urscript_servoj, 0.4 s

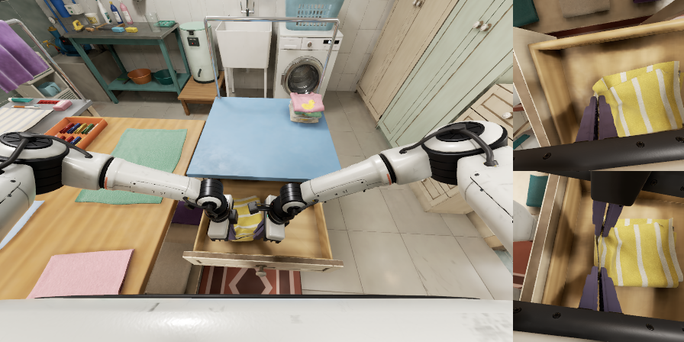R joints 80 20 -125 101 -106 35 1, 341 -3 715, -5 34 -94, 100 -4 -7, 5. L joints 77 27 -120 104 -107 54 171, 340 88 713, -7 -10 -99, 100 -5 -7, 4. Torso joints 376. Base. Head 0 52. Camera 145 0 1338, 61 0 -79, 0 -100 0
servoj([1.3902, 0.3512, -2.1873, 1.7706, -1.8540, 0.6127, 0.0116]) # right
rq_move(246) # right
servoj([1.3458, 0.4757, -2.0882, 1.8197, -1.8666, 0.9477, 2.9780]) # left
rq_move(247) # left
set_torso([0.376])
set_base([0.000, 0.000, 0.0000])
set_head([0.0012, 0.9093])

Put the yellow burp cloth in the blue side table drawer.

servoj([1.3834, 0.3505, -2.1897, 1.7705, -1.8655, 0.6100, 0.0192]) # right
rq_move(242) # right
servoj([1.3387, 0.4761, -2.0904, 1.8185, -1.8765, 0.9453, 2.9815]) # left
rq_move(255) # left
